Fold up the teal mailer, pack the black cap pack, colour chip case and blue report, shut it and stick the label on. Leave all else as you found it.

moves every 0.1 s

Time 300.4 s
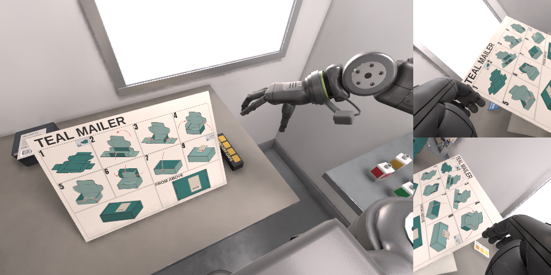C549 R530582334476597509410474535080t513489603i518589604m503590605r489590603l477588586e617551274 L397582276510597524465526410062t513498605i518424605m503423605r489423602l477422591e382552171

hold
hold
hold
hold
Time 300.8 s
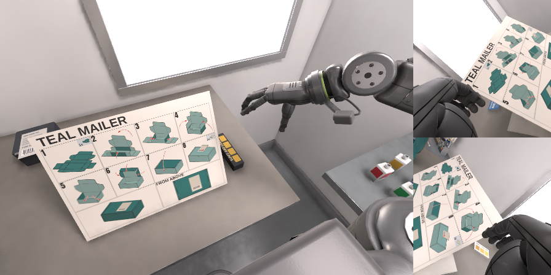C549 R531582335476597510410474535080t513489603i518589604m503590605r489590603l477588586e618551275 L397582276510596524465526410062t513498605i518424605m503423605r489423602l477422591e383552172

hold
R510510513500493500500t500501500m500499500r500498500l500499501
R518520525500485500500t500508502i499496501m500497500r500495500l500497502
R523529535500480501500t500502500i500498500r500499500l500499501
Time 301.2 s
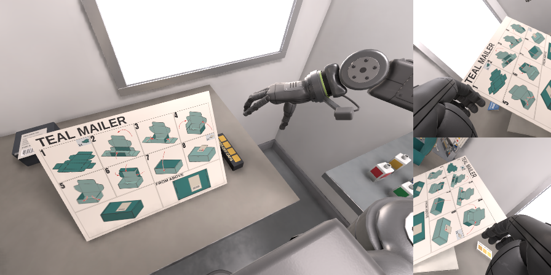C549 R533585338475597508408474528080t513491604i518588605m503589605r489587603l477587587e617552278 L397582276510596524465526410062t513498605i518424605m503423605r489423602l477422591e383552172

R523531536500478501500t500506501i500495501m500494500r500496500l500497502
R516531533500478501500i500496500m500494500r500496500l500497502
R507531529501478500500t500511502i500494502m500497501r500493500l500495502
R494531523501479500500t499503500i500498500m500498500r500500499l500499501
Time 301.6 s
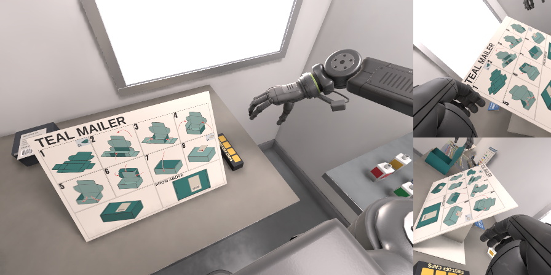C549 R539597351472596499404472500069t513500605i518582606m503583605r489581603l477580590e612554290 L397582276510597524465526410062t513498605i518424605m503423605r489423602l477422591e383552171

R482531518501479500500t499504500i500496500m500495500r500496500l500496502
R469530513501478500500i500498499m500496500r500496500
R459530508500478500500t500503499i500497499m500495500l500496502
R453531505500479500500t500503500i500496500m500495500r500496500
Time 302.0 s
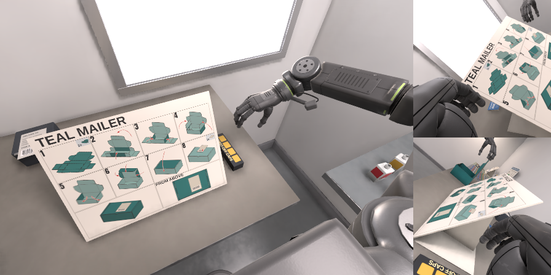C549 R528608356473596492408472474062t512503605i518578605m503578605r489578602l477577591e602559306 L397582276510597524465526410062t513498605i518424605m503423605r489423602l477422591e383552171

R454533503501481500500i500498500m500499500r500496500
R465537501501486500500t501511500i500493500m500496500e465515531
R480542500501492500500t500501500i500498500m500498500r500499500
R492545499t500506500i500496500m500497500r500499500
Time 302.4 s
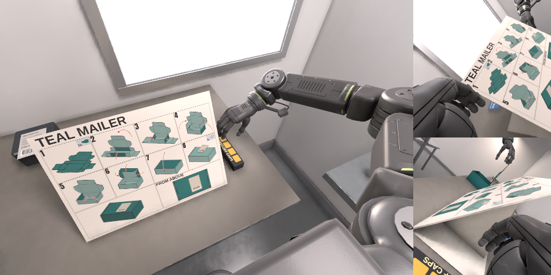C549 R517621356475596487413472460052t513508605i518573605m503574605r489574602l477576591e591564317 L397582276510597524465526410062t513498605i518424605m503423605r489423602l477422591e384552171

R499544499501499500500t500496500i500501500m500499500
R501531499
hold
hold
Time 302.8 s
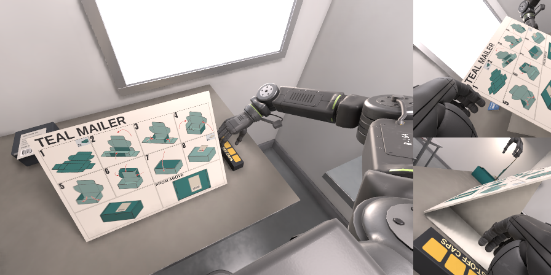C549 R517631356475596488413472459054t513506605i518573605m504573605r489574602l477576591e587569319 L397582276510597524465526410062t513498605i518424605m503423605r489423602l477422591e383552171

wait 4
R500499500
hold
hold
hold
R500510499
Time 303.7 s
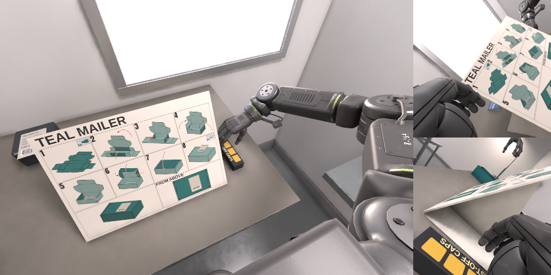C549 R517631357475596488413472459055t513505605i518573605m504573605r489574602l477576591e587569319 L397582276510597524465526410062t513498605i518424605m503423605r489423602l477422591e383552171

R501520499
R501524499
R500519499
R500511499
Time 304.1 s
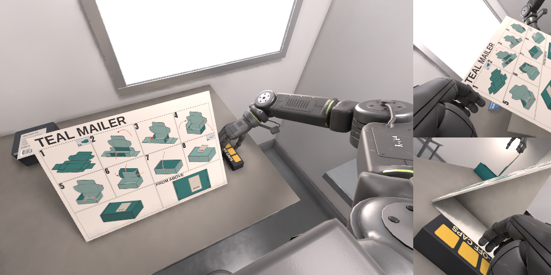C549 R517638356475596488413472459055t513505605i518573605m504573605r489574602l477576591e585572319 L397582276510597524465526410062t513498605i518424605m503423605r489423602l477422591e383552171

hold
R501501499
Rt500501500i500498500m500498500r500498500l500497500
Rt500503500m500499500
Rt500511500i500494500m500497500r500498500
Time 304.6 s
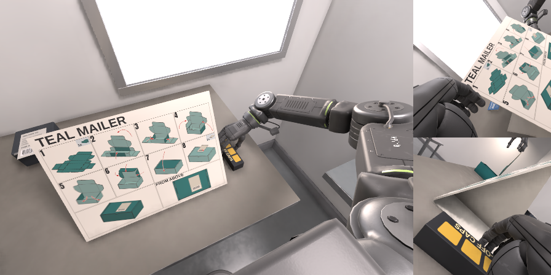C549 R517639357475596488413472459052t513507605i518572605m504572605r489572602l477573592e585573319 L397582276510597524465526410062t513498605i518424605m503423605r489423602l477422591e383552171

R500500499t500501500i500499500m500499500
Rt500507500i500495500m500496500r500497500l500498500
R500500499t500498500i500499500m500498500r500498500
Rt500504499i500497500m500499500r500495500l500495500
Rt500512498i500494499m500497499l500497500
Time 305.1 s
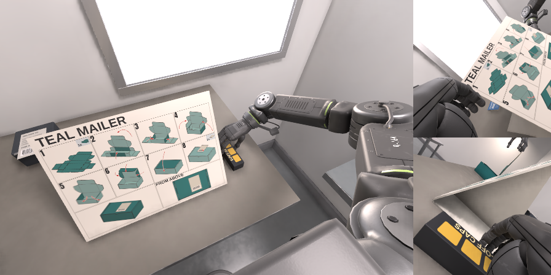C549 R517640357475596488413472459043t513512605i518568605m504569605r489569602l477570592e585573319 L397582276510597524465526410062t513498605i518424605m503423605r489423602l477422591e383552171

R501500499t500501500i500499500m500499500
Rt500507499i500495500m500496500r500494500l500495500
Rt501513497i500491499m500496499r500497499
Rt502521495i500487498m500494499r500497499
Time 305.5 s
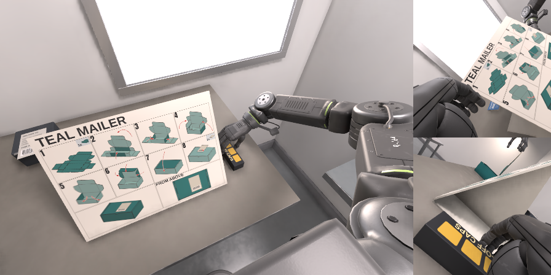C549 R517640357475596488413472459037t513515604i518565605m504566605r489566603l477565592e585573319 L397582276510597524465526410062t513498605i518424605m503423605r489423602l477422591e383552171

Rt502521495r501496499
R500500499t502523494i499486498m500493499r501497500l500497500
hold
Rm500493499
Ri500486497r500496500l500499500
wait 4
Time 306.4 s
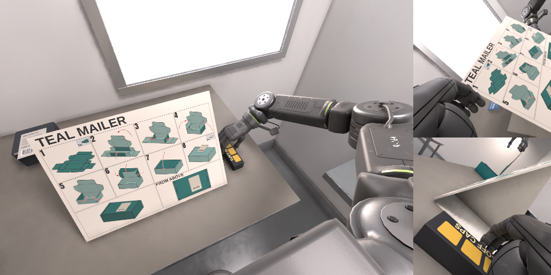C549 R517640357475596488413472459035t513516604i518564605m503565605r490565602l477562592e585573319 L397582276510597524465526410062t513498605i518424605m503423605r489423602l477422591e383552171

R501497500
R501494500
R501488499
R500483499e503489501
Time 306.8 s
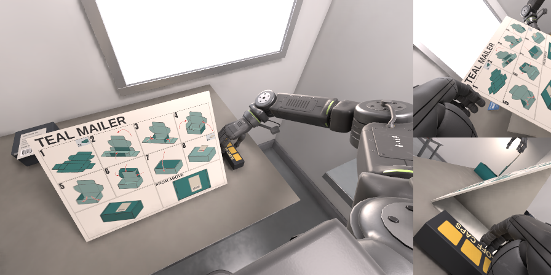C549 R517637356475596488413472459035t514516604i518564605m503564605r490565602l477561592e585573319 L397582276510597524465526410062t513498605i518424605m503423605r489423602l477422591e383552171

R500476499
R500470499
R501464499t500524494
R501461499
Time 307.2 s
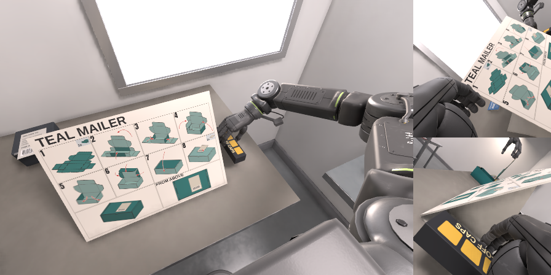C549 R517629356475596488413472459035t514516604i518564605m503564605r490565602l477561592e588568319 L397582276510597524465526410062t513498605i518424605m503423605r489423602l477422591e383552171

R500463499
R500468499
R500475500
R500483499
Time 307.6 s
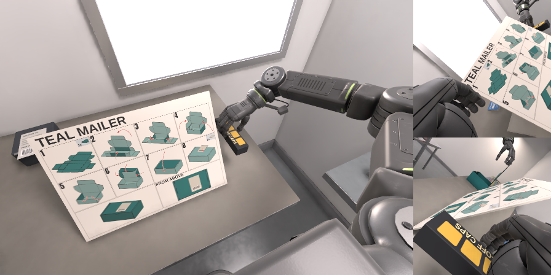C549 R517616357475596488413472459035t513516605i518564605m503564605r490565602l477561592e590564317 L397582276510597524465526410062t513498605i518424605m503423605r489423602l477422591e383552171

R501490499
R501496499
hold
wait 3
R501498498500501501500
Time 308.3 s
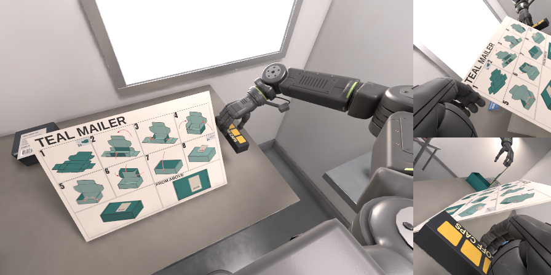C549 R517615357475596488413472459035t513516605i518564605m503564605r490565602l477561592e591563317 L397582276510597524465526410062t513498605i518424605m503423605r489423602l477422591e383552171

R501496497500502501500
R503493495500504500500
R504491493500505500500
R506488492500508500500
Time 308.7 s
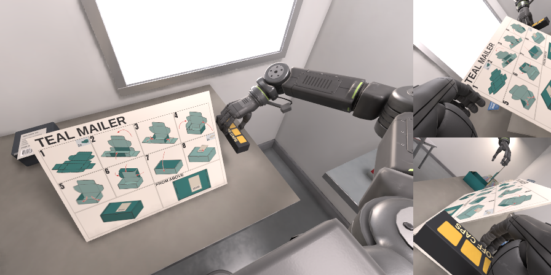C549 R517613355474596489412472462035t513516605i518564605m503564605r490565602l477561592e593563315 L397582276510597524465526410062t513498605i518424605m503423605r489423602l477422591e383552171

R507485490500510500500
R508482488500512500500
R509479485500514500500
R511476483500516500500
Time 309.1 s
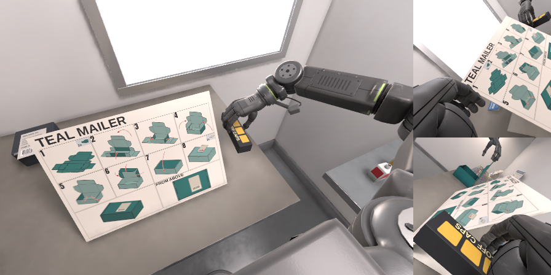C549 R520608352473596493407472475035t513516605i518564605m503564605r490565602l477561592e600560309 L397582276510597524465526410062t513498605i518424605m503423605r489423602l477422591e383552171

R512473481500518499500
R513471480499520499500
R514470479499521500500
R514470479499521500500
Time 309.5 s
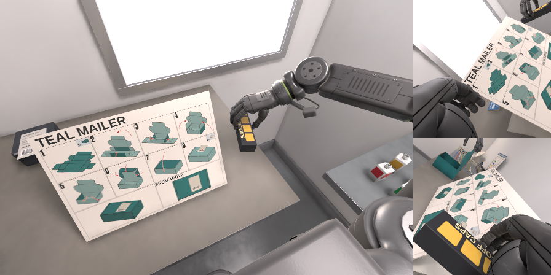C549 R524598346473596499404473498035t513516605i518564605m503564605r490565602l477561592e609556296 L397582276510597524465526410062t513498605i518424605m503423605r489423602l477422591e383552171

R513470480500520500500
R511473481500518500500
R510476483500516500500
R509479486500514500500e509498475
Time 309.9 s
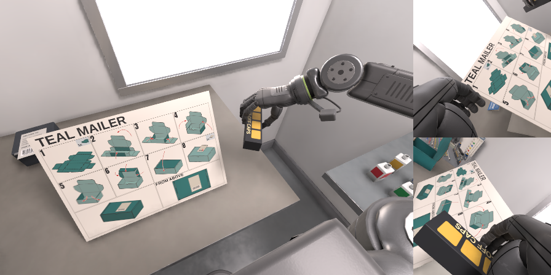C549 R528589340474596505406474520035t513516605i518564605m503564605r490565602l477561592e615553284 L397582276510597524465526410062t513498605i518424605m503423605r489423602l477422591e383552172

R508482488500512500500e507500478
R506485490500510500500
R505489491499508500500
R504492493499505500500
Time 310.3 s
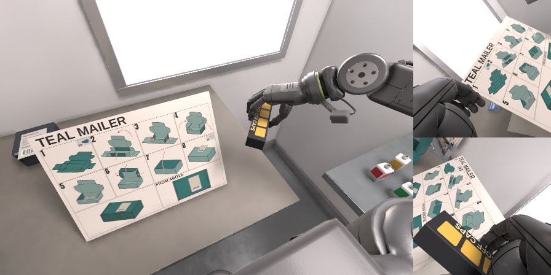C549 R530583336475596509409474532035t513516605i518564605m503564605r490565602l477561592e617553277 L397582276510597524465526410062t513498605i518424605m503423605r489423602l477422591e383552172

R503494495500503500500
hold
R500498499500501500500
hold
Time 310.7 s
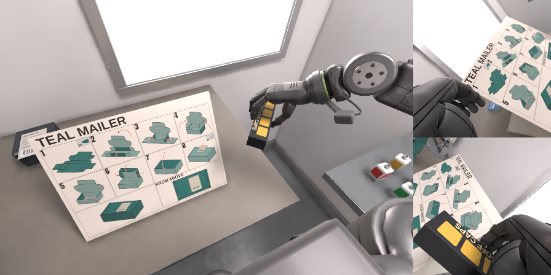C549 R531582335476597510410474535035t513516605i518564605m503564605r490565602l477561592e618553275 L397582276510597524465526410062t513498605i518424605m503423605r489423602l477422591e383552172

hold
hold
hold
B498505502
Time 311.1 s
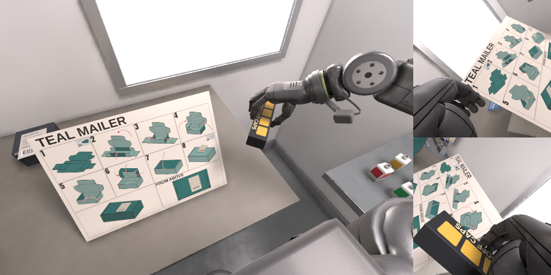C549 R531582335476597509410474535035t513516605i518564605m503564605r490565602l477561592e617553275 L397582276510597524465526410062t513498605i518424605m503423605r489423602l477422591e383552172

B494513506
B489522510
Rt500524493i500487498m500495499 B484531514
B479540517
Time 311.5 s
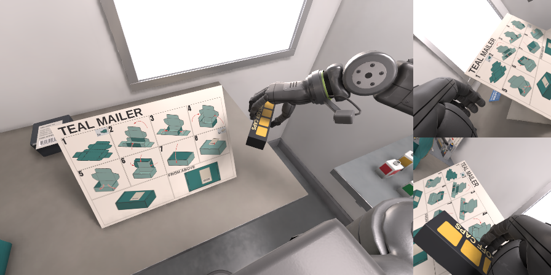C549 R530582335475597509410474535035t513516605i518564605m503564605r490565602l477561592e619553275 L397582276510597524465526410062t513498605i518424605m503423605r489423602l477422591e384552173

B475547520
B473553523
B470557525
B468560527
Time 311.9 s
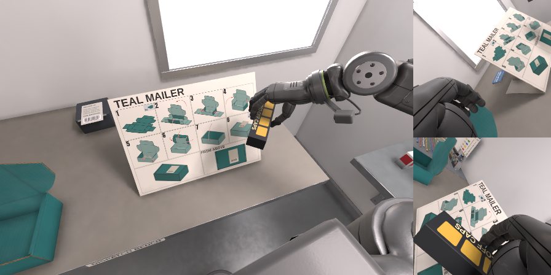C549 R531582335476597509410474535035t513516605i518564606m503565605r489565603l477561592e620553276 L397582276510597524465526410062t513498605i518424605m503423605r489423602l477422591e385552175

R500499498 B467562528
B467563528
B468562527
B469559526
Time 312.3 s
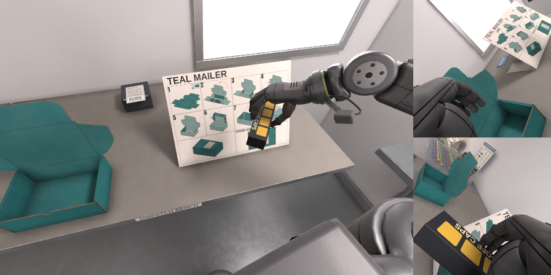C549 R531582335476597509410474535035t513516605i518564606m503565605r489565603l477561592e621553277 L397582276510596524465526410062t513498605i518424605m503423605r489423602l477422591e385552176

B471555524
B474550522
B478543519
B482536516
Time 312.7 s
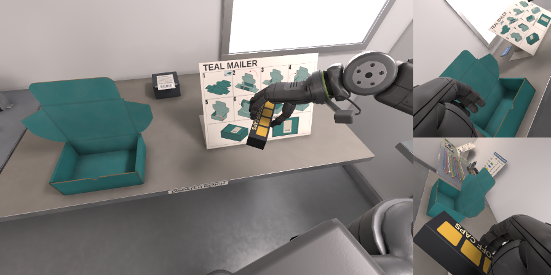C549 R531582335476597510410474535035t513516605i518564606m503565605r489565603l477561592e618553276 L397582276510596525465527410062t513498605i518424605m503423605r489423602l477422591e384552172

B486527512
B491518508
B496508504
hold
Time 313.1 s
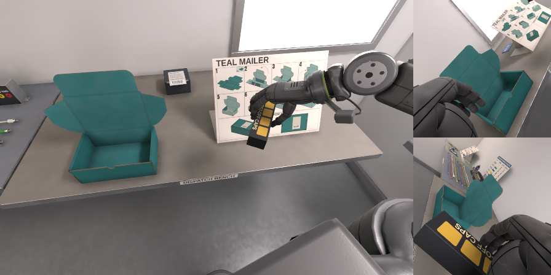C549 R531582336476597510410474535035t513516605i518564606m503565605r489565603l477561592e618553276 L398582277510596525465527410062t513498605i518424605m503423605r489423602l477422591e384552173

hold
R497501501500501500500
R490501499500502500500
R481503498500503500500
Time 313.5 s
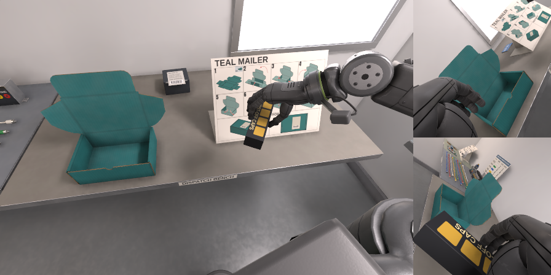C549 R529582335476597510411474537035t513516605i518564606m503565605r489565603l477561592e617553276 L397582276510597524465526410062t513498605i518424605m503423605r489423602l477422591e383552172

R474505499500505500500
R465507501501507500500
R458509502501509500500
R448510502501510500500
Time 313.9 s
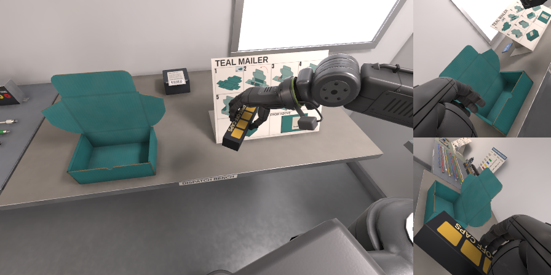C549 R519585336477597511413475543035t513516605i518564606m503565605r489565603l477561592e614553286 L397582276510597524465526410062t513498605i518424605m503423605r489423602l477422591e383552172

R442511502500511501500
R437512502501512501500
R436512502501513501500
R436512502502514501500e439516564
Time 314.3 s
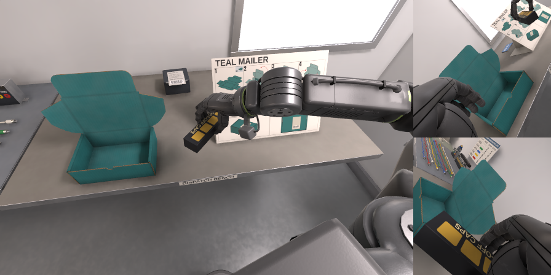C549 R496590337479597515421475556035t513516605i518564606m503565605r489565603l477561592e601557308 L397582276510597524465526410062t513498605i518424605m503423605r489423602l477422591e383552171

R436512502501514501500
R437513503501514501500
R437514503501514501500
R438515504501515501500e421513533
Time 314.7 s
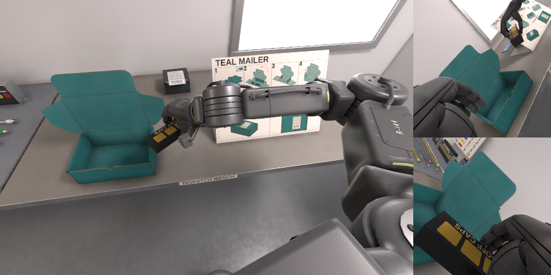C549 R474595339481597518432474568035t513516605i518564606m503565605r489565603l477561592e576563326 L397582276510597524465526410062t513498605i518424605m503423605r489423602l477422591e383552171

R438516505501516501500e418499526
R438517507502517500500e418486520
R439519508502518500500e415477512
R442520510502520500500e417476504
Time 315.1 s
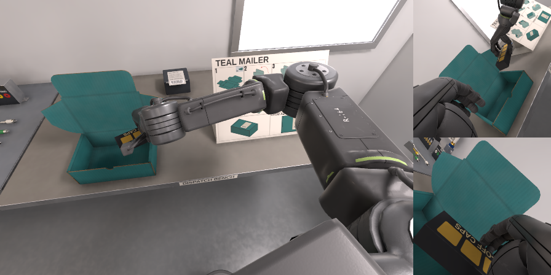C549 R452601342485596522447473580035t513516605i518564606m503565605r489565603l477561592e548561334 L397582276510597524465526410062t513498605i518424605m503423605r489423602l477422591e384552171

R444520512501521500500e418475496
R448521514501522500500e420478487
R452521515502522500500e423483480
R455523515502522501500e427494474
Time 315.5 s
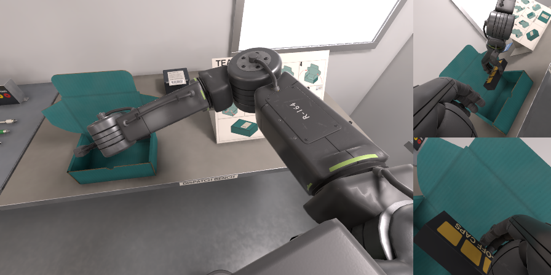C549 R434609347492596526469473591035t513516605i518564606m503565605r489565603l477561592e520554331 L398582276510597524465526410062t513498605i518424605m503423605r489423602l477422591e384552171

R459524515502520501500e435508471 Le499501501
R469528511501516501500e451522474
R481531507501510500500e469532480
R492536503501505500500e484538486
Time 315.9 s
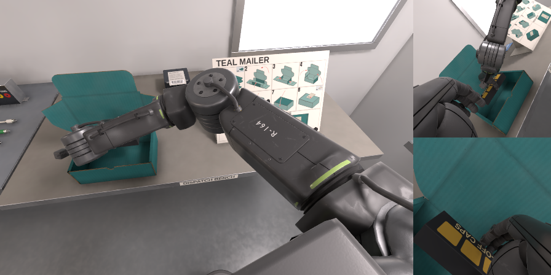C549 R423620351496596528486472595035t513516605i518564606m503565605r489565603l477561592e502559323 L398582276510597524465526410062t513498605i518424605m503423605r489423602l477422591e384552171

R499538502e494542490
R502539501e499540491
R502536500e500538490
R502531500e500533490
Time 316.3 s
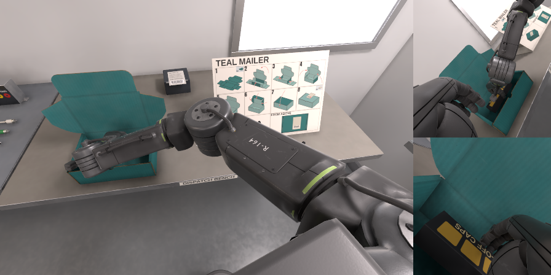C549 R422631351496596528487472595035t513516605i518564606m503565605r489565603l477561592e501573319 L398582276510597524465526410062t513498605i518424605m503423605r489423602l477422591e384552171

R502524500e500527491
R502518500e500522492
R502513499e500516493
hold
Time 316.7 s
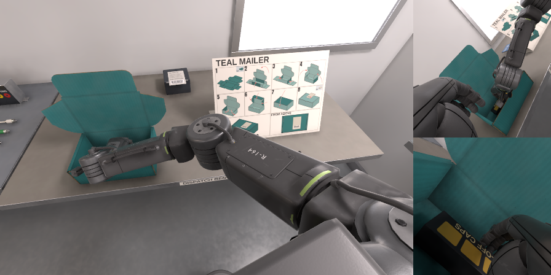C549 R423639351496596528487472595035t513516605i518564606m503565605r489565603l477562592e501581317 L398582276510596524465526410062t513498605i518424605m503423605r489423602l477422591e384552171

hold
hold
Rt500517496i499489498m501495499r500497499e500506498
Rt500506499i500496500m500498500r500499500
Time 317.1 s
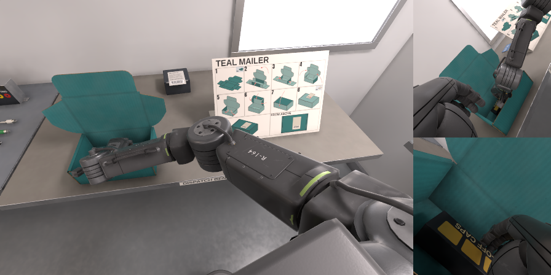C549 R422639351496596528486471595035t513517604i518565606m504565605r489566602l477562592e501582316 L398582276510596524465526410062t513498605i518424605m503423605r489423602l477422591e384552171

R502501500t500499500i500501500m500501500r500501500l500501500e501509497
Rt500499500r500501500l500502500
Rl500501500
Rt500499500i500501500m500501500r500501500l500502500
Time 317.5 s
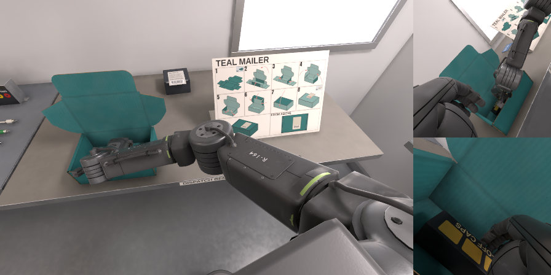C549 R423639351496596528487472595040t513514605i518567606m504567605r489568602l477563592e502584316 L398582276510596524465526410062t513498605i518424605m503423605r489423602l477422591e384552171

Rt500497500i500503500m500504500r500504500l500504500
Rt500497500i500503500
Rt500495500i500503500m500504500r500504500l500505500
Rt500492500m500502500r500501500l500506500
Rt499492500i500500499m500499500r500499500
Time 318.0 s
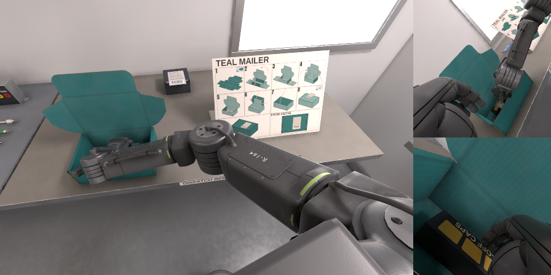C549 R423639351496596528487472595045t513513604i518570606m503571605r489572602l477569592e502584316 L398582276510596524465526410062t513498605i518424605m503423605r489423602l477422591e384552171

R501499499t499492500
Rt499493500
Rt499493500
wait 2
R502498499 L502497499
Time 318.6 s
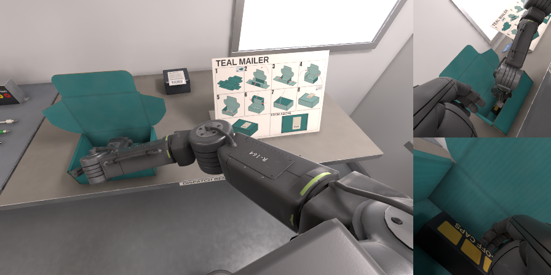C549 R423639351496596528487472595048t513508605i518570605m503570605r489570602l477572592e502584316 L398582276510596524465526410062t513498605i518424605m503423605r489423602l477422591e384552171

R502492499e499493499 L501491499e500491501
R501483500t500496500e498484498 L501483500e500482501
R501474500t500502500e498475498 L502474500e499474501
R501467499t501504500e499471500 L502468499e499471501
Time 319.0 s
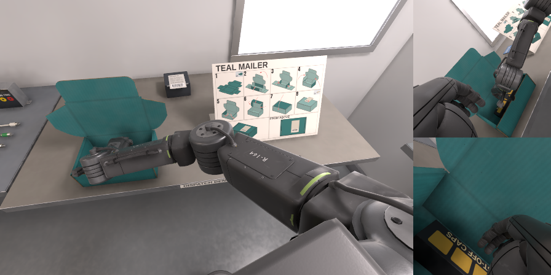C549 R423639351496596528487472595053t512504605i518570605m503570605r489570602l477572592e502584316 L398582276510596524465526410062t513498605i518424605m503423605r489423602l477422591e384552171

R502466499t500505500e499471501 L502466499e499472501
R502469499t500503500e499472500 L502469499e499473501
R502472500e498473499 L502472500e499473501
R501473500e498473498 L502473500e499472501
